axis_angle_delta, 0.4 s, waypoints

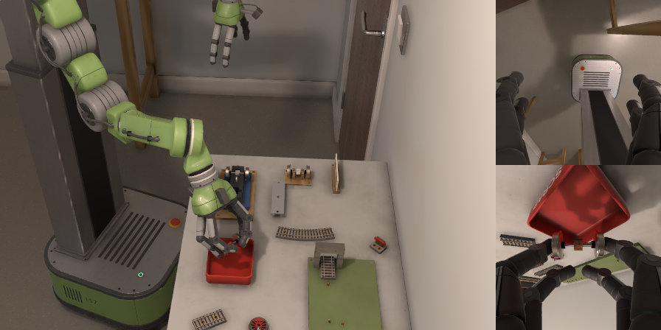R 613 -423 81, 51 -24 -82, 43 90 0, 50, tips 18 -33 146, 18 33 146, -18 12 142, -18 -12 142. L 350 169 160, 0 0 -100, 0 -100 0, 126, tips 18 74 147, 18 -74 147, -18 -74 147, -18 74 147. Base. Camera 982 -1266 1148, -28 69 -67, 93 38 1

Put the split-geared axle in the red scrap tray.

right position: 0.1 0.0 -1.7; rotation: -0.70 0.39 -0.59 0.9; gripper: 3.6; thumb: 0.0 1.7 -0.4; index: 0.0 -2.3 -0.6; middle: 0.0 0.0 0.0; ring: 0.0 0.0 0.0
left position: 0.0 0.0 0.0; rotation: -0.13 -0.99 0.03 0.1
base: 0.0 0.0 0.0
